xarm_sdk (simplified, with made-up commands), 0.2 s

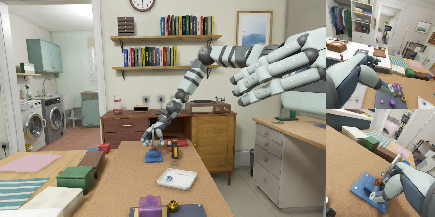R 501 -379 49, 6 41 -91, 99 -13 0, 20, tips 13 17 90, 14 62 91, 5 37 61, -8 34 54. L 419 220 331, 29 -83 -48, -95 -30 -4, 81, tips 13 10 103, 18 -89 104, 3 -89 105, -11 -90 102. Base. Camera 593 450 338, -17 -98 -14, -99 17 -2
right.set_servo_cartesian([500.9, -378.7, 48.8, 179.7, -24.3, 82.6])
right.set_gripper_position(211)
right.move_thumb(13.1, 16.6, 90.0)
right.move_index(13.8, 61.5, 90.6)
right.move_middle(4.9, 37.0, 61.1)
right.move_ring(-8.3, 34.1, 54.3)
left.set_servo_cartesian([418.8, 219.6, 330.5, -175.0, -61.1, -76.6])
left.set_gripper_position(850)
left.move_thumb(12.6, 10.3, 103.3)
left.move_index(17.8, -89.0, 104.3)
left.move_middle(3.4, -89.5, 105.3)
left.move_ring(-10.6, -90.1, 102.1)
base.move(0.0, 0.0, 0.0)

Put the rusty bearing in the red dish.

right.set_servo_cartesian([501.0, -378.9, 45.3, 179.7, -24.2, 82.6])
right.set_gripper_position(192)
right.move_thumb(13.1, 16.0, 90.4)
right.move_index(13.7, 60.8, 90.4)
right.move_middle(4.8, 36.9, 61.7)
right.move_ring(-8.2, 34.0, 54.6)
left.set_servo_cartesian([418.7, 219.9, 330.5, -174.9, -61.2, -76.7])
